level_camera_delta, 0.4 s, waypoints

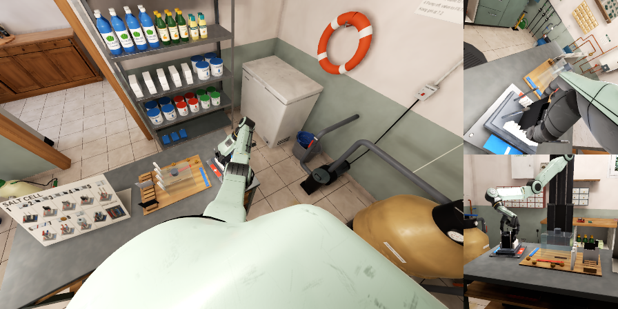R -36 807 552, -12 98 17, -81 0 -58, 51, tips 20 8 149, 20 103 150, 8 54 79, -13 51 70. Base. Camera 940, 0 82 58, 100 0 0

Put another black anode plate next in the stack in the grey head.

R500515501500500500499t500499500i500501500m500500501r500500500 B500500500
